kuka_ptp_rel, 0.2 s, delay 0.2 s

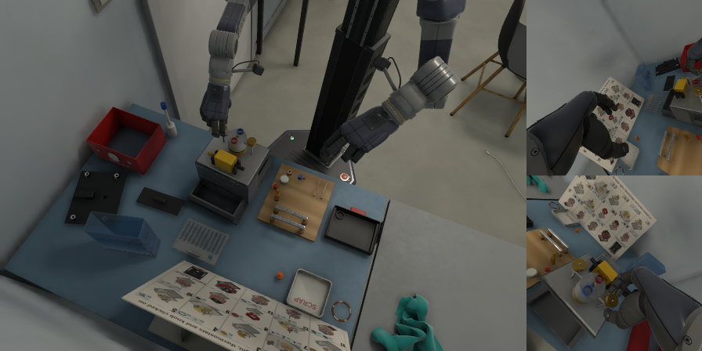R joints 47 27 -77 91 25 -59 2, 495 -83 224, 0 0 -100, 86 51 0, 29, tips 15 25 125, 24 69 125, 7 69 125, -10 39 65, -21 38 59. L joints 74 24 -52 119 47 -83 -20, 458 270 414, 25 -9 -97, -91 33 -26, 64, tips 15 -7 125, 24 -86 126, 7 -86 126, -10 -41 66, -21 -39 59. Torso joints 810. Base. Camera 898 404 1068, -38 -30 -88, -67 74 4

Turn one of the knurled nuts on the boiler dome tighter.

R: PTP_REL {A1 -0.01, A2 -0.08, A3 -0.04, A4 0.02, A5 -0.11, A6 0.01, A7 0.05}
R: GRIP(24.0)
R: SET_thumb({thumb_x -0.2, thumb_y 5.0, thumb_z 0.0})
R: SET_index({index_x 0.4, index_y -4.8, index_z 0.0})
R: SET_middle({middle_x 0.0, middle_y -4.1, middle_z 0.0})
